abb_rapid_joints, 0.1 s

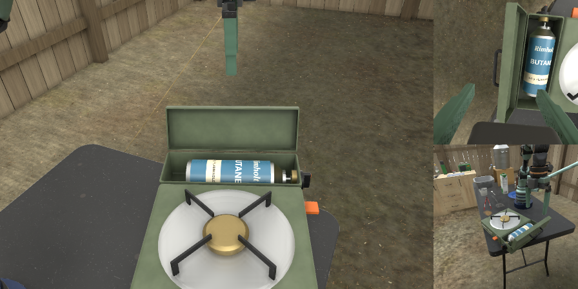R joints -26 40 52 87 50, 478 229 258, 1 1 -100, -41 -91 -1, 80. Camera 254 -333 527, 25 75 -61, 94 -34 -4
MoveAbsJ [-25.6,40.0,52.1,87.1,49.8], vmax, fine, tool0;
g_MoveTo 79.9;

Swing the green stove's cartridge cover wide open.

Stop;
